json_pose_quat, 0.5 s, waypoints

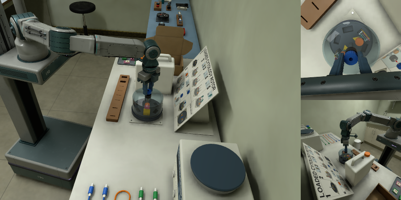R 702 -46 147, -1 0 -100, 43 90 0, 30. Base. Camera 903 -927 857, -16 75 -65, 97 25 6
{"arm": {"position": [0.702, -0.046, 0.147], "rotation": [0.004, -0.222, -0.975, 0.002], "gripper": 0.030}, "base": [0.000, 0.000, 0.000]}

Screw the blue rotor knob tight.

{"arm": {"position": [0.703, -0.047, 0.146], "rotation": [0.002, -0.731, -0.682, 0.005], "gripper": 0.000}}
